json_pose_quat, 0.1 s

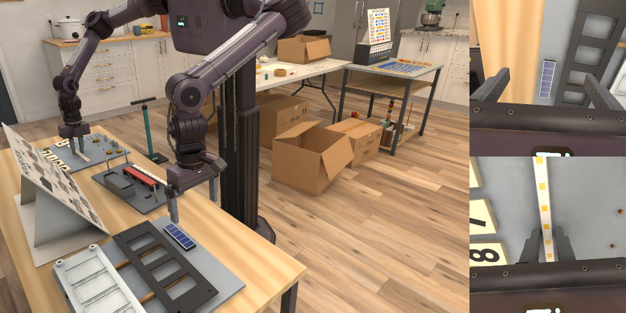R 433 -439 27, 8 0 -100, -99 7 -8, 22. L 499 378 157, 0 0 -100, 100 -7 0, 110. Base. Camera 913 873 618, -67 -59 -46, -66 76 -1
{"right": {"position": [0.433, -0.439, 0.027], "rotation": [0.029, -0.680, 0.732, -0.028], "gripper": 0.022}, "left": {"position": [0.499, 0.378, 0.157], "rotation": [0.001, 0.732, 0.682, 0.000], "gripper": 0.110}, "base": [0.000, 0.000, 0.000]}

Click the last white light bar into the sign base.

{"right": {"position": [0.432, -0.439, 0.028], "rotation": [0.027, -0.680, 0.732, -0.028], "gripper": 0.001}}
